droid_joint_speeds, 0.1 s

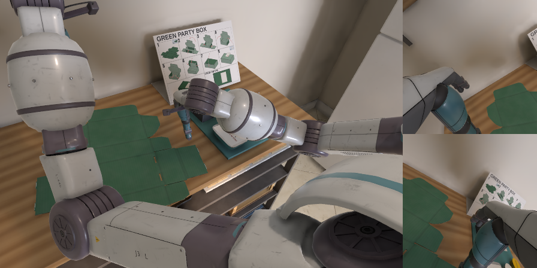R joints 50 14 -53 109 -2 -109 63, 653 17 995, 8 -11 -99, 95 -31 11, 119, tips 21 -14 152, 30 130 154, 6 130 155. L joints 61 27 -10 94 29 -103 11, 791 332 1226, 0 0 -100, -100 0 0, 119, tips 21 14 152, 30 -130 154, 6 -130 154. Torso joints 556. Base. Camera 64 425 1650, 54 -46 -71, -57 -82 9

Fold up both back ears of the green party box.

[0.00, -0.06, 0.02, -0.04, 0.08, -0.15, 0.24, 0.00, 0.000, 0.000, 0.000, 0.000, 0.000, 0.000, 0.000, 0.000, 0.000, -0.01, 0.00, 0.00, 0.00, 0.00, 0.01, 0.00, 0.00, 0.000, 0.000, 0.000, 0.000, 0.000, 0.000, 0.000, 0.000, 0.000, 0.003, 0.000, 0.000, 0.00]
